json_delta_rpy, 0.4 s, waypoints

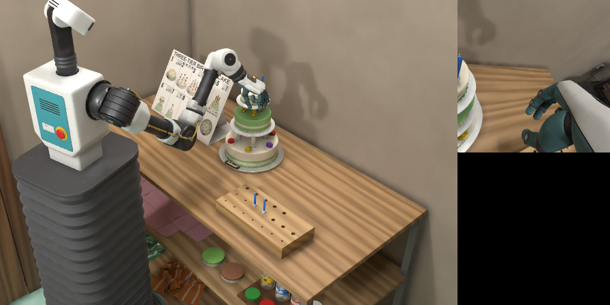R 540 -352 337, 2 -2 -100, 50 -86 2, 22, tips 15 28 124, 24 65 125, 6 65 125, -10 40 66, -21 39 59. Base. Camera -1126 -1283 1443, 70 44 -57, 53 -85 0

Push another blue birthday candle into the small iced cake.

{"arm": {"position": {"x": -107.1, "y": -65.7, "z": -94.7}, "rotation": {"roll": 0.7, "pitch": 0.8, "yaw": -3.5}, "thumb": {"thumb_x": 0.1, "thumb_y": -0.1, "thumb_z": 0.0}, "index": {"index_x": 0.0, "index_y": 0.1, "index_z": 0.0}, "middle": {"middle_x": 0.0, "middle_y": -0.5, "middle_z": 0.0}, "ring": {"ring_x": -0.1, "ring_y": -0.1, "ring_z": 0.0}, "little": {"little_x": 0.3, "little_y": 0.1, "little_z": 0.1}}}
